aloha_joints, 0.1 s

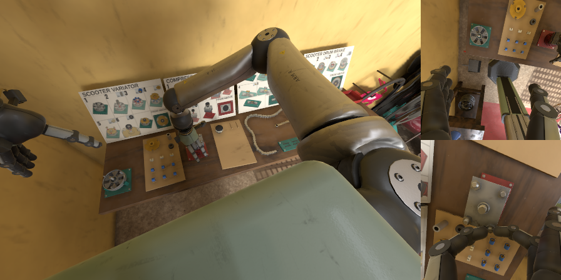R joints 95 17 -116 103 -68 -8 -21, 499 -80 130, 12 -7 -99, -96 -27 -10, 7, tips 0 -14 129, 23 95 136, 0 11 130, -23 96 135. L joints 152 45 -130 126 -74 38 -109, 415 250 422, 0 0 -100, 0 -100 0, 126, tips 0 76 145, 23 -74 147, 0 -74 147, -23 -74 147. Torso joints 864. Base. Head -23 57. Camera 120 -27 737, 50 -21 -84, -39 -92 0
[2.657, 0.790, -2.272, 2.201, -1.286, 0.656, -1.901, 1.00, 0.000, 0.076, 0.145, 0.023, -0.074, 0.147, 0.000, -0.074, 0.147, -0.023, -0.074, 0.147, 1.665, 0.300, -2.019, 1.791, -1.195, -0.133, -0.370, 0.06, 0.000, -0.014, 0.129, 0.023, 0.095, 0.136, 0.000, 0.011, 0.130, -0.023, 0.096, 0.135, 0.864, 0.000, 0.000, 0.000, -0.399, 0.992]

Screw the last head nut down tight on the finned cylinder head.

[2.657, 0.790, -2.273, 2.200, -1.286, 0.656, -1.902, 1.00, 0.000, 0.076, 0.145, 0.023, -0.074, 0.147, 0.000, -0.074, 0.147, -0.023, -0.074, 0.147, 1.618, 0.321, -1.957, 1.780, -1.243, -0.163, 0.086, 0.00, 0.000, -0.007, 0.125, 0.023, 0.093, 0.137, 0.000, 0.001, 0.125, -0.023, 0.090, 0.139, 0.864, 0.000, 0.000, 0.000, -0.398, 0.992]
